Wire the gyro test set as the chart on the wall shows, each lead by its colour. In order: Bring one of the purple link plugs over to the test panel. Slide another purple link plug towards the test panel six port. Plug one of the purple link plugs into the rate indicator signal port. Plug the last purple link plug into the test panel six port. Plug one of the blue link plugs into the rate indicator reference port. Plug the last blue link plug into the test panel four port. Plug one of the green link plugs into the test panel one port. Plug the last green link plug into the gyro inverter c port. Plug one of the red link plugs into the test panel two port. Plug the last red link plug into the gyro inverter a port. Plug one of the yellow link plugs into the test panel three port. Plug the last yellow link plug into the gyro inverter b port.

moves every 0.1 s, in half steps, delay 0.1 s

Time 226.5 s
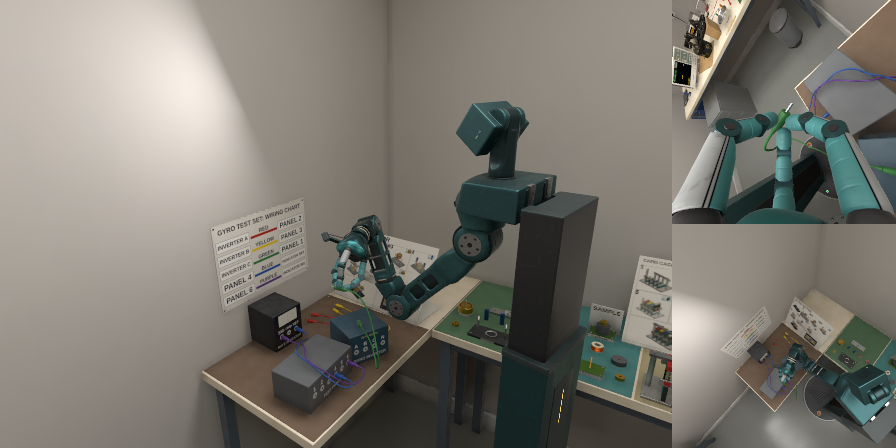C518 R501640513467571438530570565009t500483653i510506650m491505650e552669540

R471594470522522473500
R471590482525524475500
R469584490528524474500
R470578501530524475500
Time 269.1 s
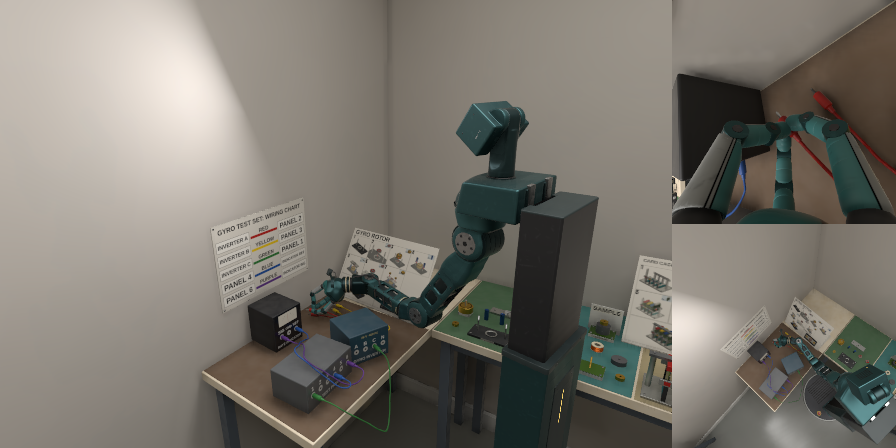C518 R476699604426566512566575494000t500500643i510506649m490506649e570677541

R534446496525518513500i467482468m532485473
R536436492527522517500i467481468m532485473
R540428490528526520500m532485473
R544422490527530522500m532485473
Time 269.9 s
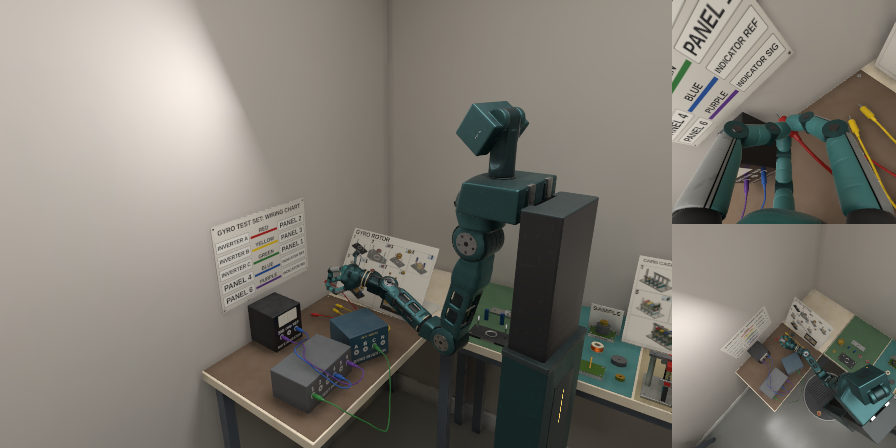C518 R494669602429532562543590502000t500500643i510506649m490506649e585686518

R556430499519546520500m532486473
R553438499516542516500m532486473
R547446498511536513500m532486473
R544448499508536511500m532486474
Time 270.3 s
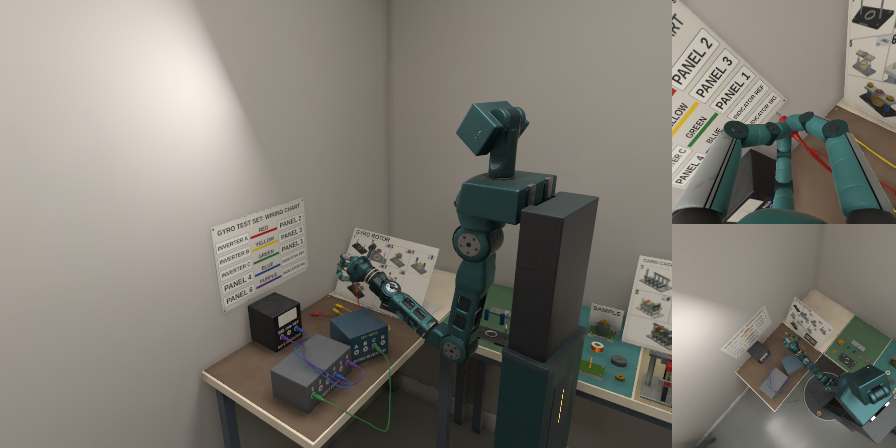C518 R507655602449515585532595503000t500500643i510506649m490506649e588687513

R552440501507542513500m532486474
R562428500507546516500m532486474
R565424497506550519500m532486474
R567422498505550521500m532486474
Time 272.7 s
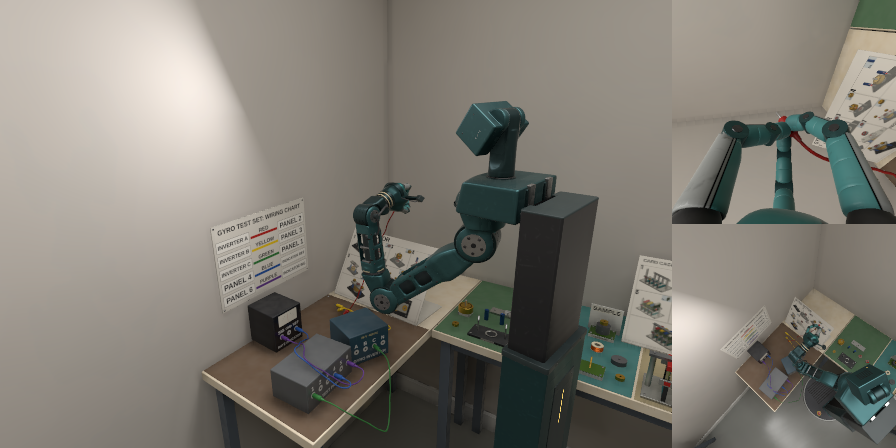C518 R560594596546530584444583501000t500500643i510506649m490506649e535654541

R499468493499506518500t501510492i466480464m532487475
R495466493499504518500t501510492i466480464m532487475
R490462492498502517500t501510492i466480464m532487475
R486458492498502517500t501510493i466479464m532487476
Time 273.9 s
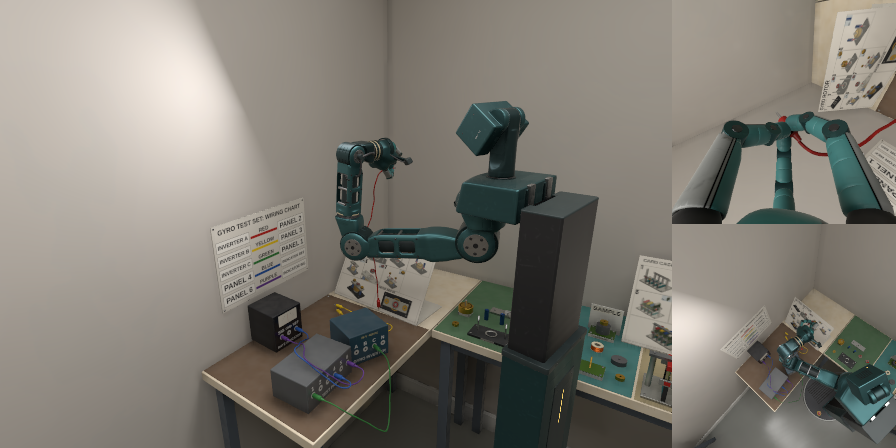C518 R542561587533555577421560491000t500500643i510506649m490506649e515606539

R444444465484488496500t501510493i465479463m531488476
R452452467485490494500t501510492m531488476
R460462469488490493500t501510492i465479462m531488476
R466468470490490492500t501510492i465479462m531488476
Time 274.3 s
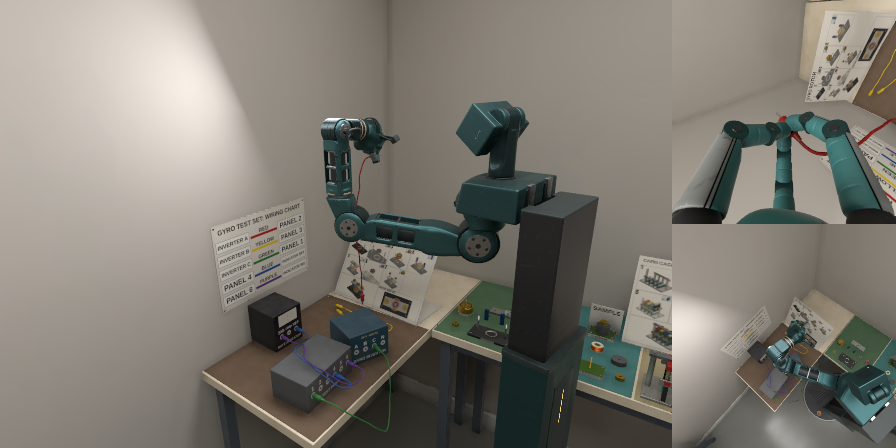C518 R533551580530561573424562480000t500500643i510506649m490506649e512591531

R470476472492490493500t501510493i465479462m531488476
R473484474494492494500t501510493i465479462m531488476
R479492480496494495500t501510493i465479462m531488477
R485496485497494496500t501510493i465479462m531488477
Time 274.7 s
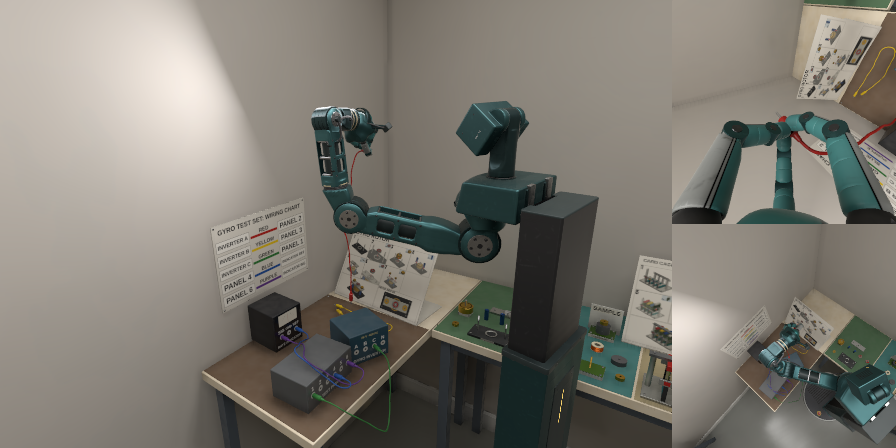C518 R526547574529564571428564472000t500500643i510506649m490506649e512585525

Rt501510493i465479462m531488477
R498500499t501510493i465479462m531488477
Rt501510493i465479462m531488477
Rt501510493i465479461m531488477
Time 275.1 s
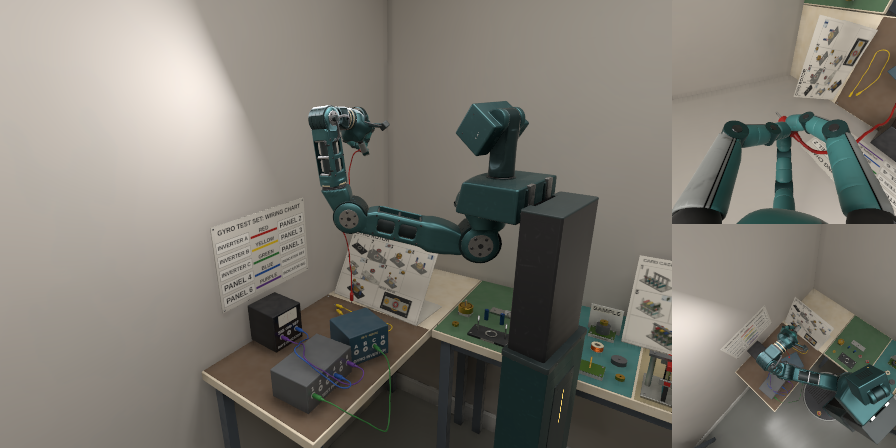C518 R525547573528564572430565470000t500500643i510506649m490506649e512585524

Rt501510493i465478461m531488477
Rt501510493i465478461m531488477
Rt501510493i465478461m531489477
Rt501510493i465478461m531489477
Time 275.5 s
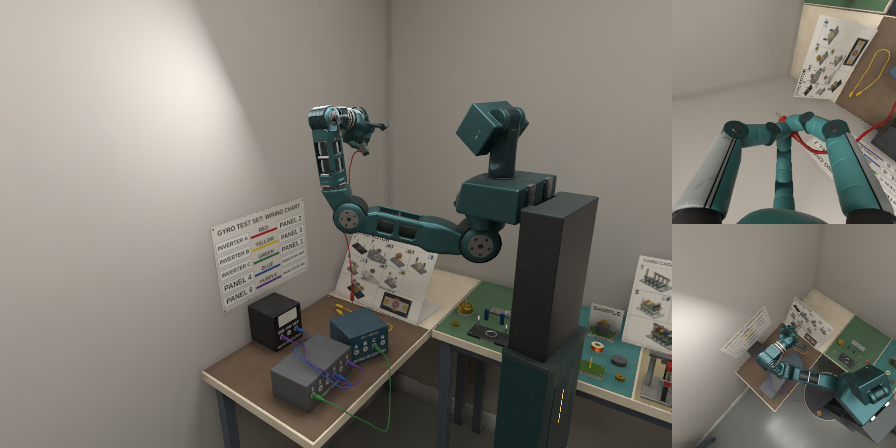C518 R525547573528564572430564470000t500500643i510506649m490506649e512585524

Rt501510493i465478461m531489477
Rt501510493i465478460m531489477
Rt501510493i465478460m531489477
R502502501t501510493i465478460m531489477
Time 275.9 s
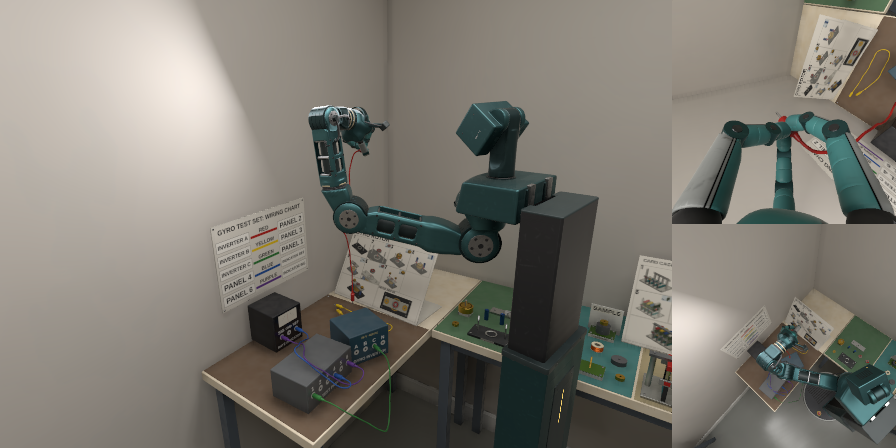C518 R525547573528564572430564470000t500500643i510506649m490506649e512585524

R504508502t502510493i465478460m531489478
R506516506t502510493i465478460m531489478
R509522509t502509493i465478460m530489478
R510526510t502509493i465478460m530489478
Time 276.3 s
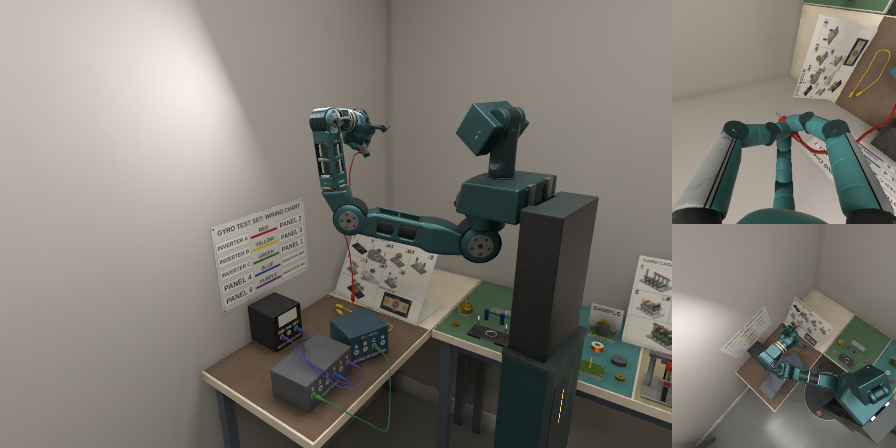C518 R526549574528564572430564470000t500500643i510506649m490506649e511589525

R511528508t502509493i465478460m530489478
R511526508t502509494i465478460m530489478
R511522508t502509493i465478459m530489478
R508518507t502509493i465478459m530489478
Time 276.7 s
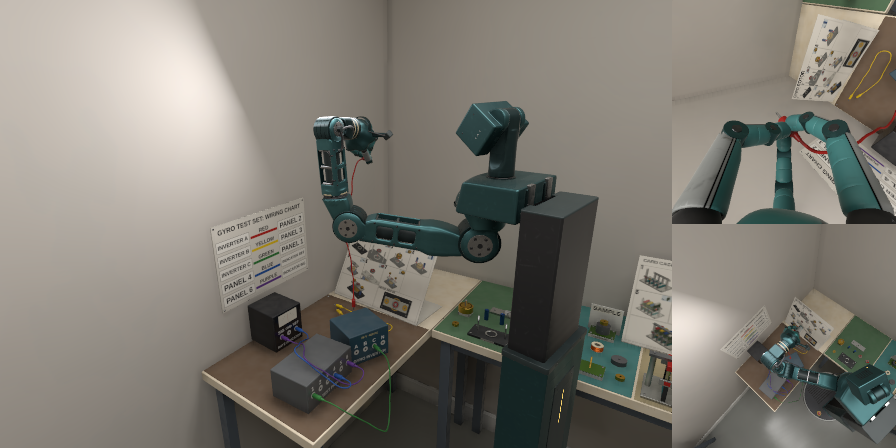C518 R528555576528564572430564470000t500500643i510506649m490506649e511595527

R504514505t502509493i465478459m530489478
R504514497t502509493i464478459m530489478
R505514487t502509493i464478459m530489478
R506512473t502509494i464478459m530489478
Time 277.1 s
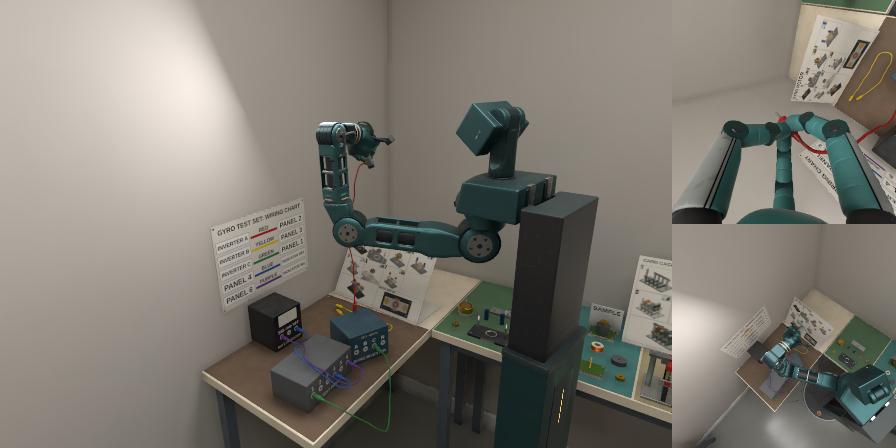C518 R529558576528564572430564470000t500500643i510506649m489506649e511598527

R507510463t502509494i464478459m530489479
R510512453t502509494i464478459m530489479
R513512448t502509494i464478459m530490479
R513518443t502509494i464478459m530490479
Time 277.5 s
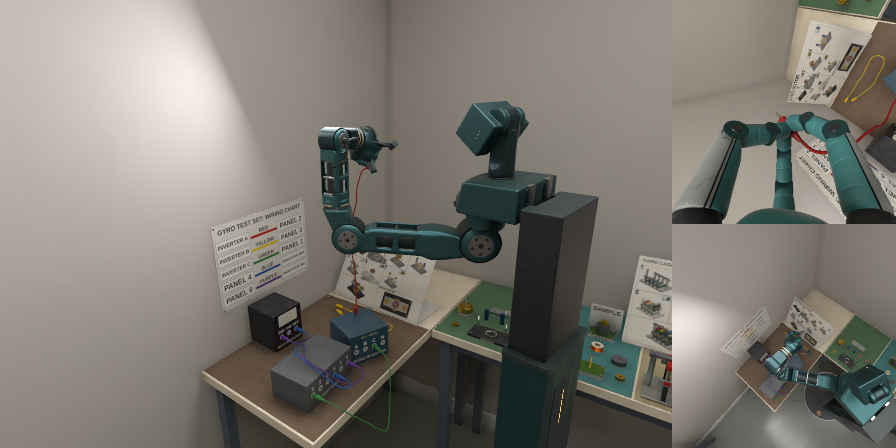C518 R531561566528564572430564470000t500500643i510506649m489506649e509601519

R513526439t502509494i464478459m530490479
R512538436498496499500t502509494i464478459m530490479
R514550437499490497500t502509494i464478459m530490479
R513566434499482497500t502509494i464478459m530490479
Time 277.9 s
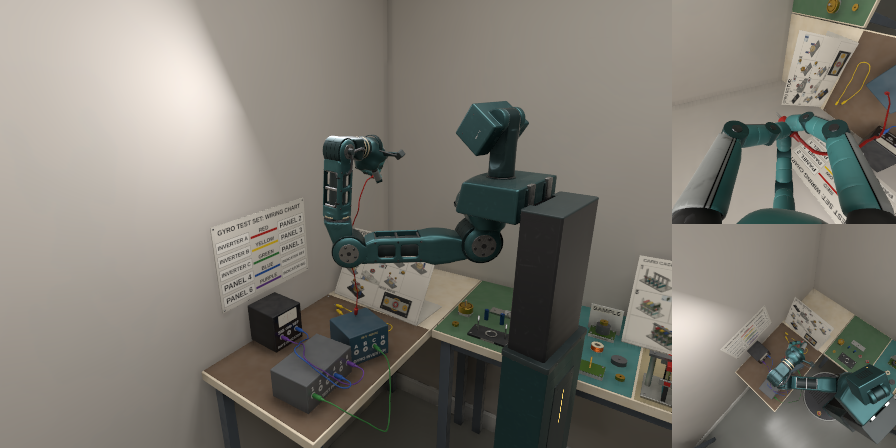C518 R534567555526564572431565468000t500500643i510506649m489506649e509609505

R513578432499474497500t502509494i464478458m530490479
R511584431498470495500t502509494i464478458m530490479
R510588432499466493500t502509494i464478458m530490479
R504592434499460493500t502509493i464478458m530490479
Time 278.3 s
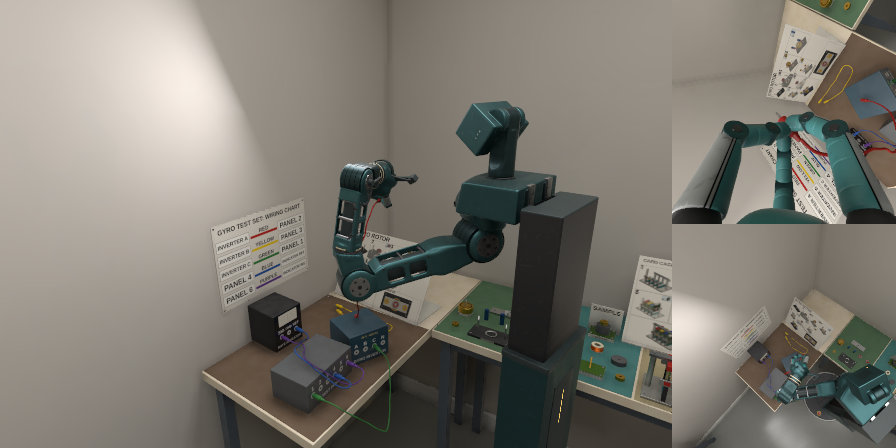C518 R536584540513563576440566455000t500500643i510506649m489506649e516628485

R498594437497456494500t502509493i464478458m530490479
R489590437498454492500t502509494i464478458m530490479
R480588437498454492500t502509494i464477458m530490479
R471588436498452492500t502509494i464477458m530490479
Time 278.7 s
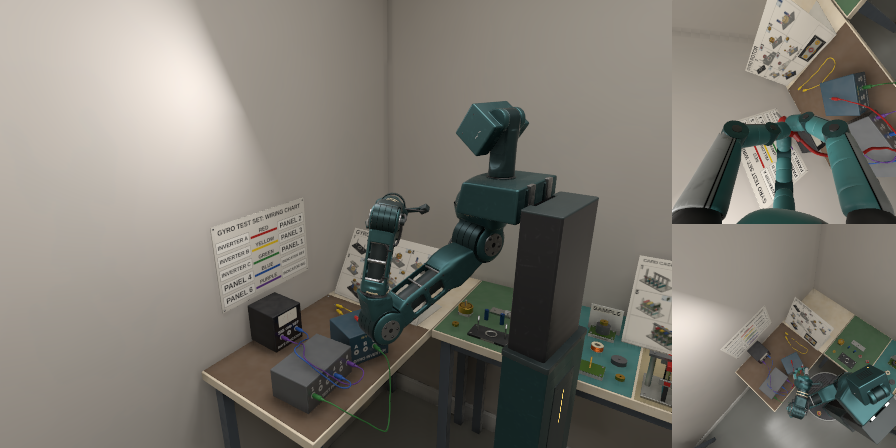C518 R534604527491563577462569438000t500500643i510506649m489506649e533647470

R466584438498448492500t502509494i464477458m530490479
R462582440498448492500t502509494i464477458m530490479
R460582439497448494500t502509494i464477458m530490480
R458584440497448494500t502509494i464477458m530490480
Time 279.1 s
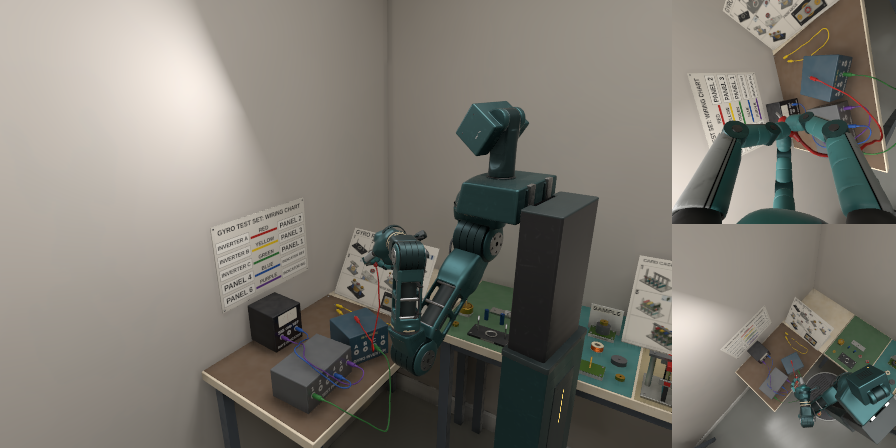C518 R524624512464566566495570428000t500500643i510506649m489506649e551664468

R457584442498448492500t502509494i464477458m530490480
R456584446499450493500t502509494i464477458m530490480
R455586450498452495500t502509494i464477458m530490480
R452586455498454495500t502509494i464477458m530490480
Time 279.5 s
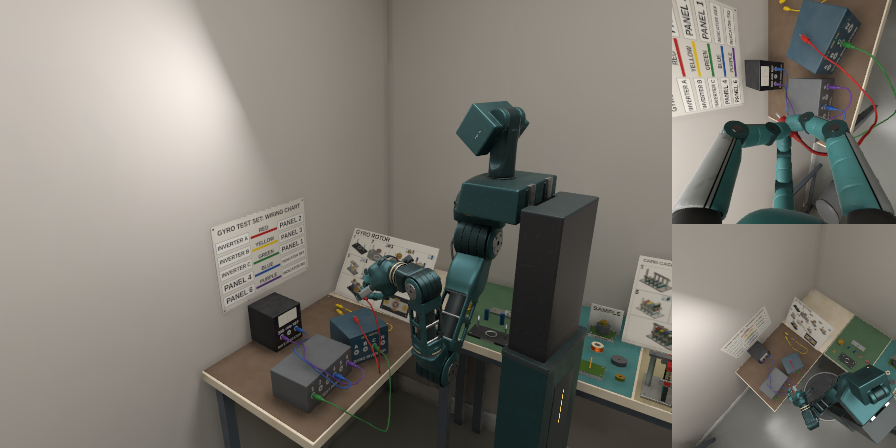C518 R516640501448568552521569431000t500500643i510505649m489506650e566676477

R451588457497456494500t502509494i464477458m530491480
R450588459498460495500t502509494i464477458m530491480
R451588460498464495500t502509494i464477458m530491480
R454582463497470496500t502509494i464477458m530491480
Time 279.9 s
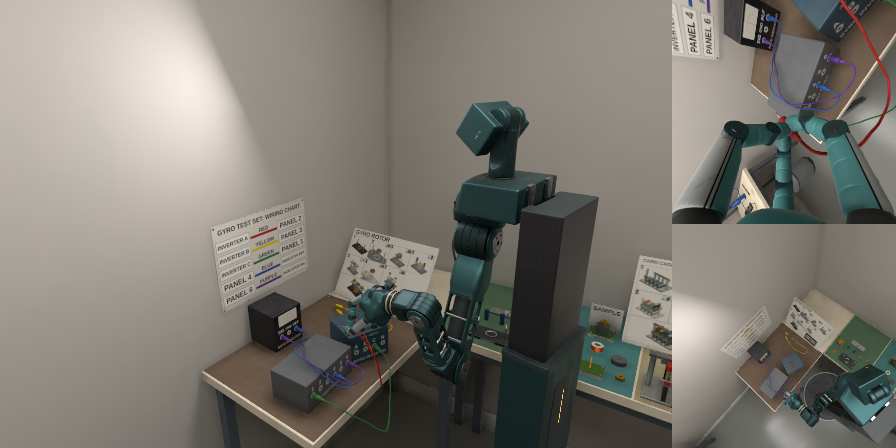C518 R505659491438571534544567441000t500500643i510505649m489506650e577683490

R460570469496478498500t502509494i464477458m530491480
R466554475498484499500t502509494i464477458m530491480
R472542480500490500500t502509494i464477458m530491480
R484524487500494500500t502509494i464477458m530491480
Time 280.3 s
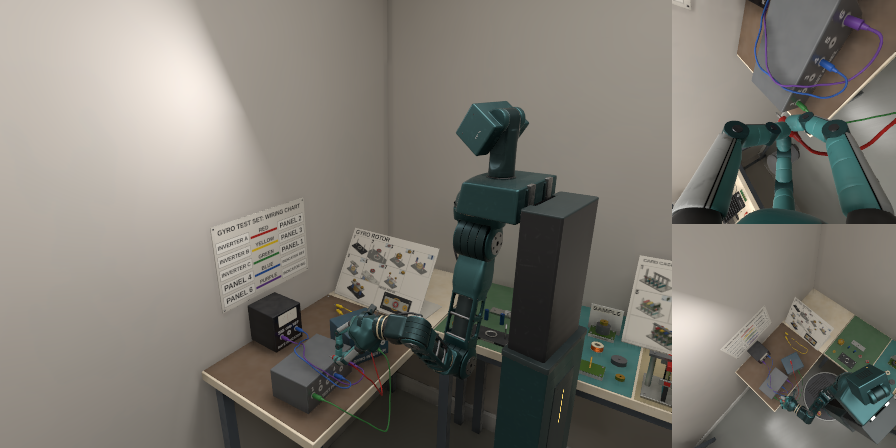C518 R497674484436573524554566448000t500500643i510505649m489506650e581685496

R494508494t502509494i464477458m529491480
Rt502509494i464477457m529491480
Rt502509494i464477457m529491480
Rt502509494i464477457m529491480
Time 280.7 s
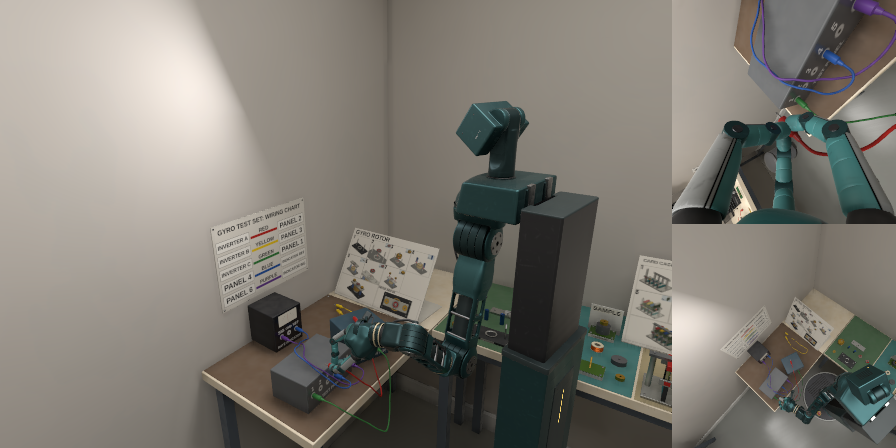C518 R496675483435573523555566448000t500500643i510505649m489506650e581685496

Rt502509494i465477458m529491480
Rt502509494i465477458m529491480
Rt502508494i464477457m529491480
R500502500t502508494i464477457m529491480
R496514503t502508494i464477457m529491480
R494532503t502508494i464477457m529491480
R492548507502502501500t502508494i465477457m529491480
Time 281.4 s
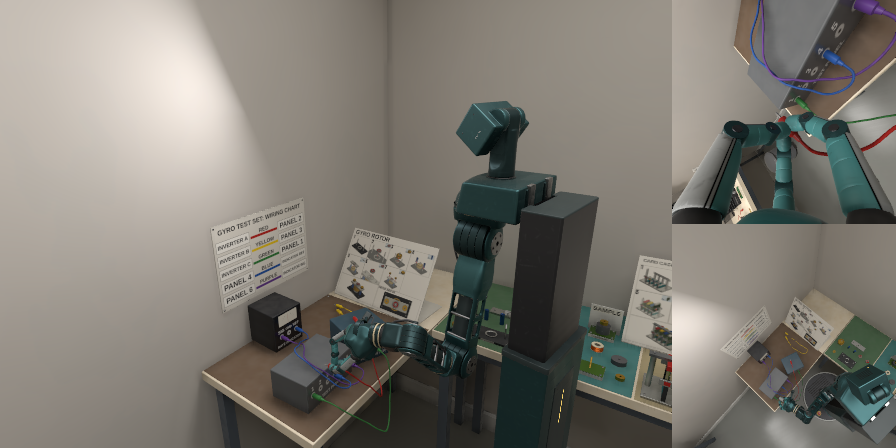C518 R495678484435573523555565448000t500500643i509505649m489506650e583686497

R491558509501504503500t502508494i465477457m529491480
R492564511501504503500t502508494i465477457m529491480
R493566512501504503500t502508495i465477458m529491481
R497560514t502508495i465477458m529492481
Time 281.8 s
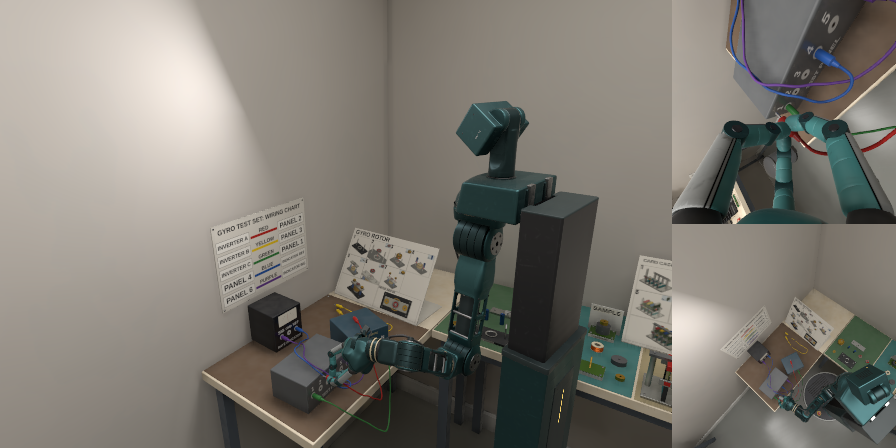C518 R493691486435571526552567447000t500500643i509505649m489506650e587687502

R499552515t502508495i465477458m529492481
R499540513t502508494i464477457m529492481
R501530510t500514491i467481470m534481470
R502518505
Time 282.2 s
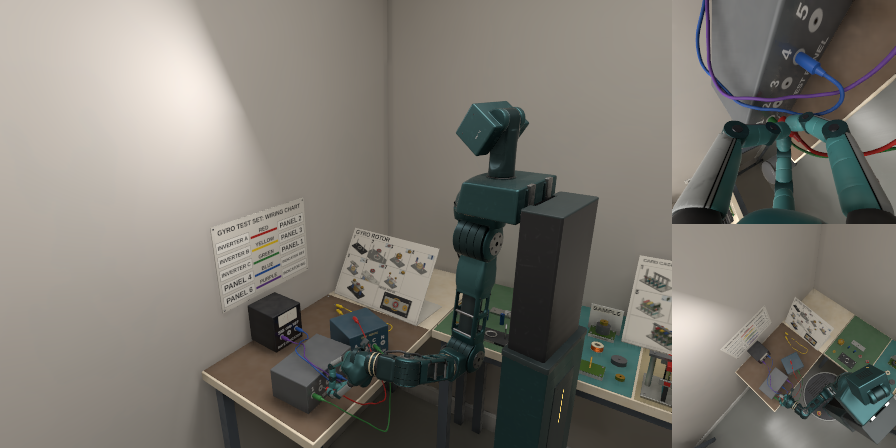C518 R493700488435571526552567447000t500500643i509505649m489506650e590687504

hold
Rt500514490i466480469m534480469
Ri465480468
hold
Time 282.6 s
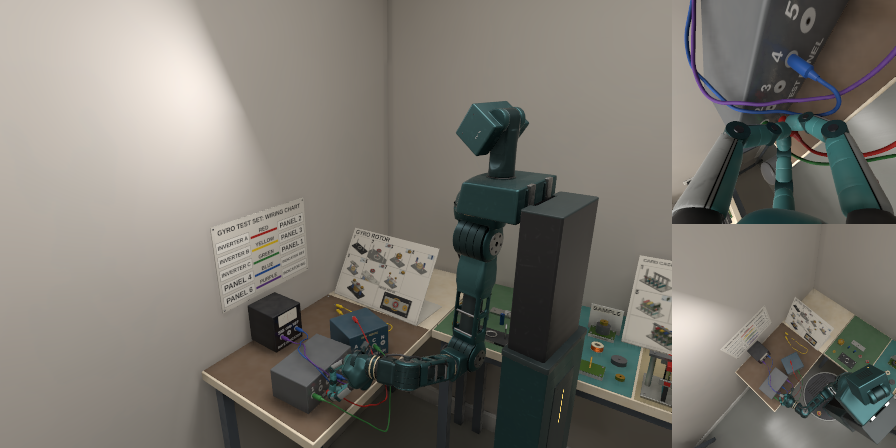C518 R493702489435571526552567447000t500501644i510506650m490506650e590687505

hold
hold
hold
hold
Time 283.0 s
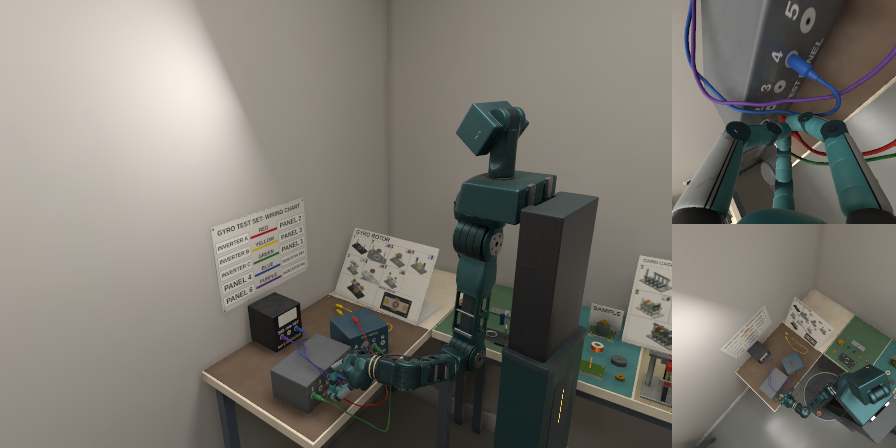C518 R493702489435571526552567447000t500501644i510506650m490506650e590687505

hold
hold
hold
hold
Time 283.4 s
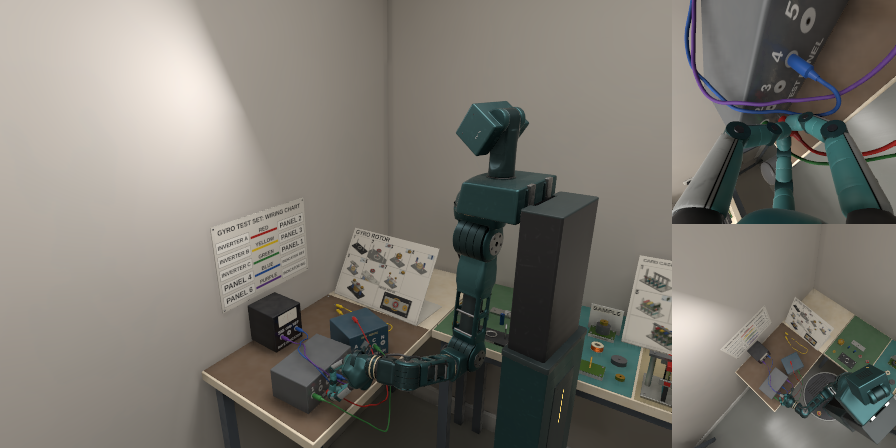C518 R493701489435571526552567447000t500501644i510506650m490506650e590687505

hold
hold
hold
hold
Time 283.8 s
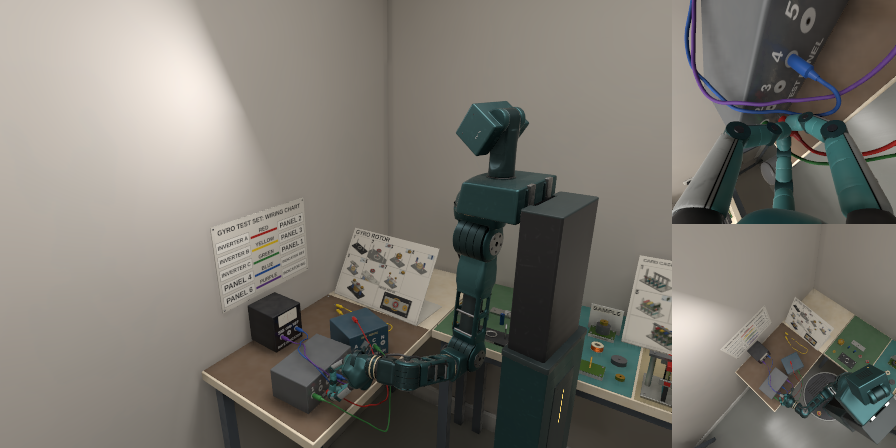C518 R493701489435571526552567447000t500501644i510506650m490506650e590687505

hold
hold
hold
hold
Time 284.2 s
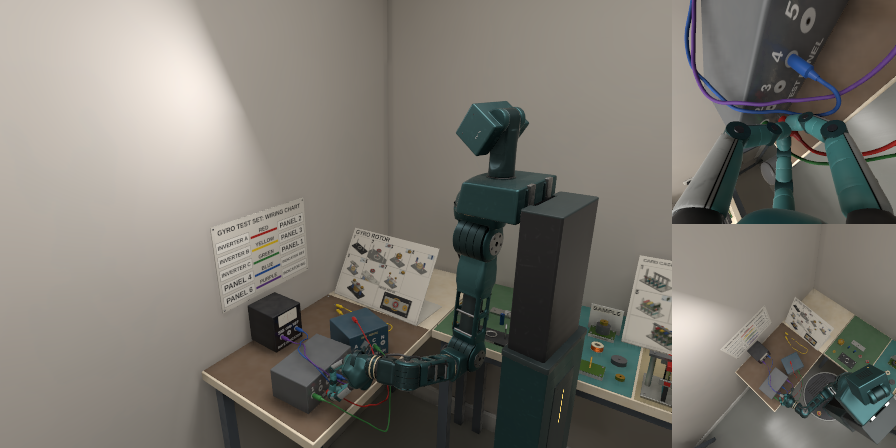C518 R493701489435571526552567447000t500501644i510506650m490506650e590687505

hold
hold
hold
hold
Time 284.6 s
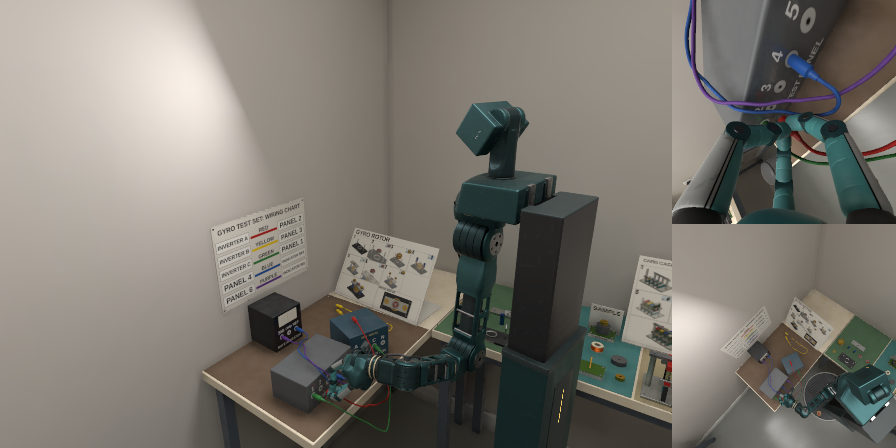C518 R493701489435571526552567447000t500501644i510506650m490506650e590687505

hold
hold
hold
hold
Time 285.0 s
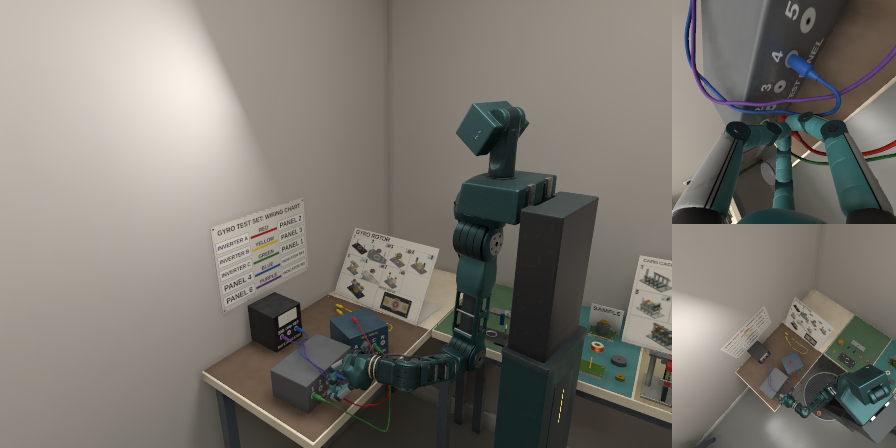C518 R493701489435571526552567447000t500501644i510506650m490506650e590687505

hold
hold
R497500501
R494500503500502500500
R493500505
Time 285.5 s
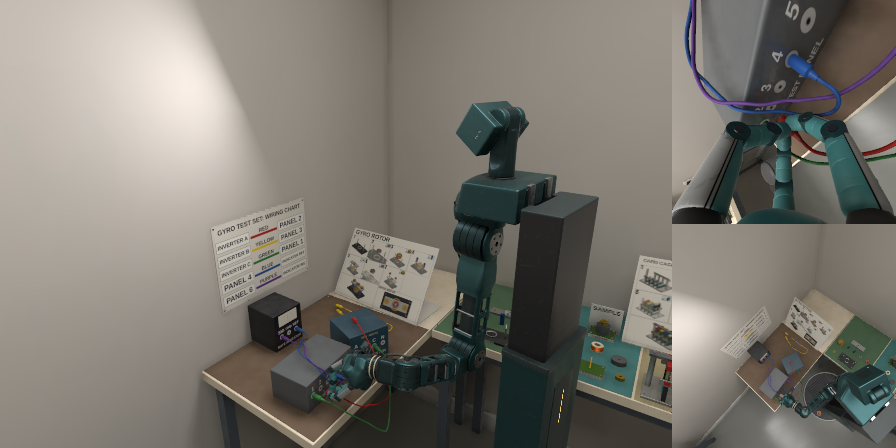C518 R493702489435571526552567447000t500501644i510506650m490506650e590687504

R493500505501502498500
R494500503
R494500503
R494500503
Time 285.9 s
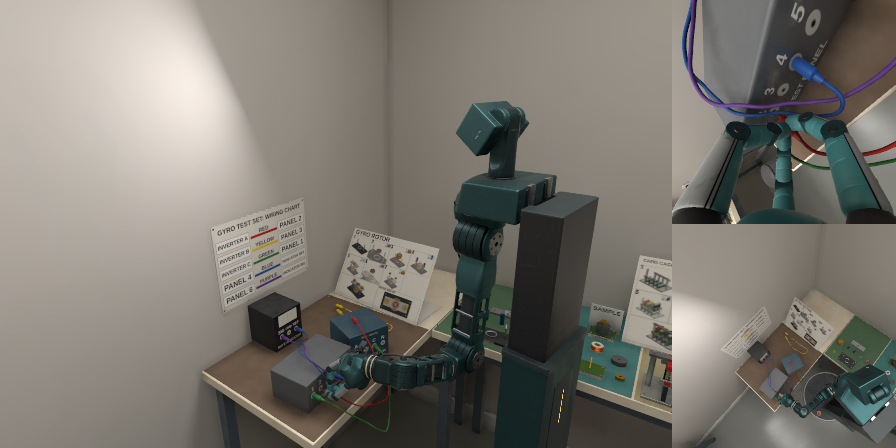C518 R491702490436572527552567447000t500501644i510506650m490506650e589687504

R493500505
R492500507
R489500508
R489500508
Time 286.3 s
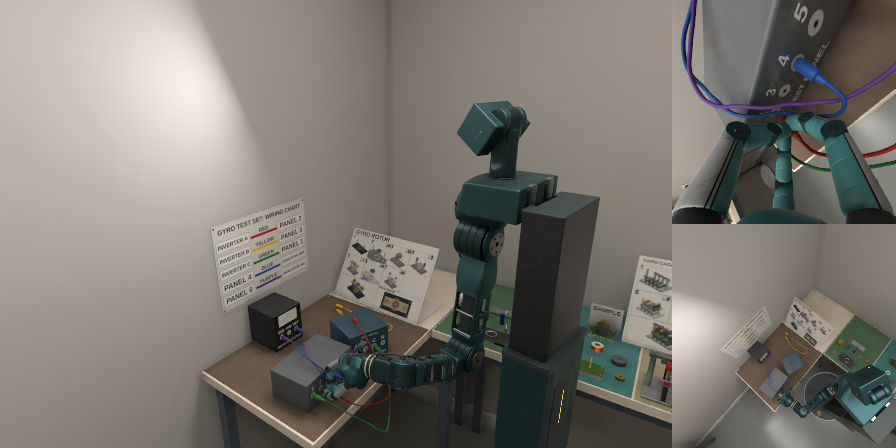C518 R491702490436572527552567447000t500501644i510506650m490506650e589687504

hold
hold
R496502503
R504502497501502503500
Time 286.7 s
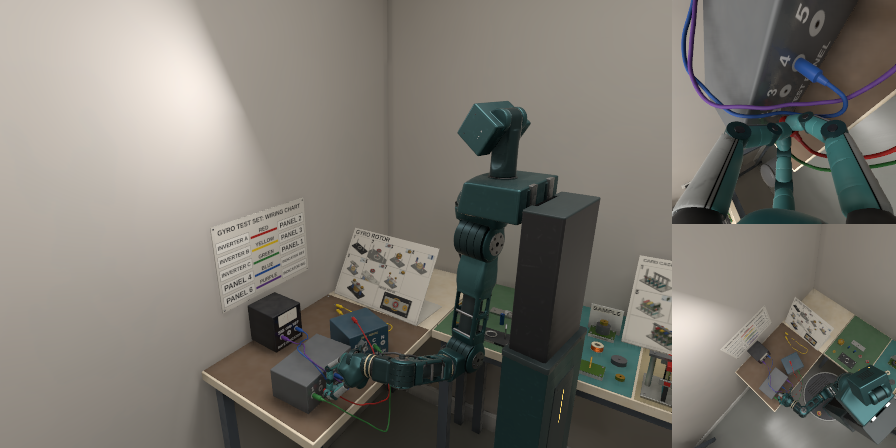C518 R491701490436572527552567447000t500501644i510506650m490506650e589687504

R505504496504504505500
R505502496507508508500
R505500496508508511500
R505498496506508510500
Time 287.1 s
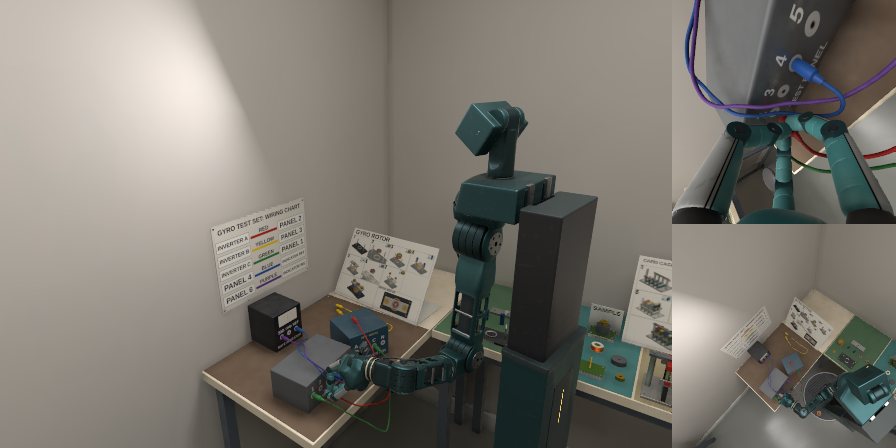C518 R492702490434568532547571447000t500501644i510506650m490506650e588687503

R500500500504506505500
R496500503
R495500504
R496500503
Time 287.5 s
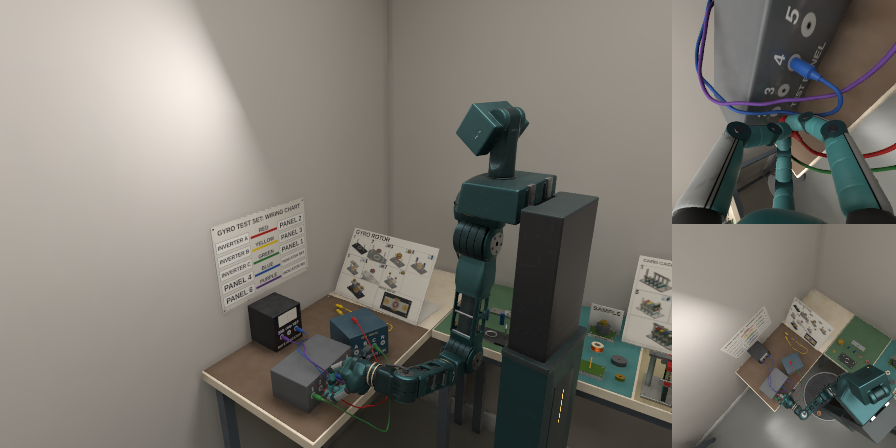C518 R491702490433565536543573447000t500501644i510506650m490506650e588687502

R496500503
R495500504
R493500505
R490502506
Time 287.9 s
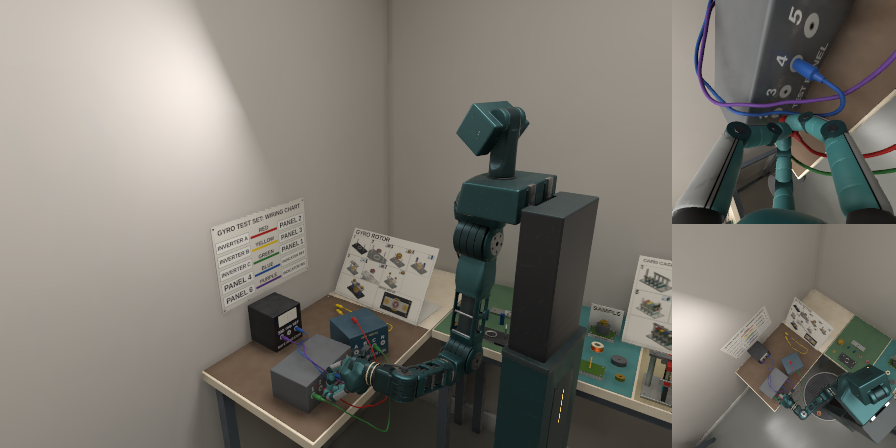C518 R491701490433565535543573447000t500501644i510506650m490506650e587687502

R493502505
hold
hold
hold
